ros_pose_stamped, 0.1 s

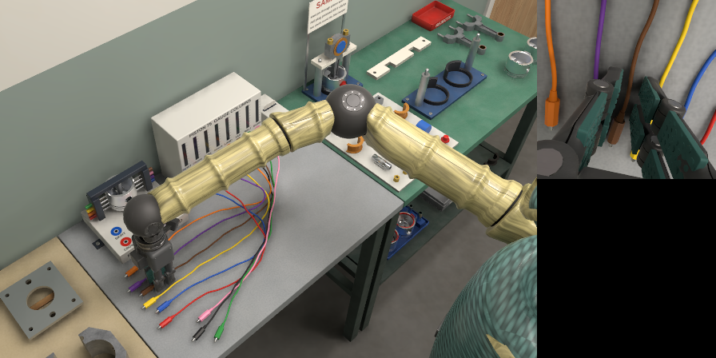R 772 255 22, 0 1 -100, -99 14 0, 20. Camera 131 654 1174, 41 -52 -75, -78 -63 0
pose: {position: {x: 0.7724, y: 0.2545, z: 0.0219}, orientation: {x: -0.654, y: 0.756, z: 0.001, w: 0.003}}
gripper: {position: 0.0200}

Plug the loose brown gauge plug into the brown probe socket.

pose: {position: {x: 0.7725, y: 0.2542, z: 0.0176}, orientation: {x: -0.654, y: 0.756, z: 0.000, w: 0.003}}
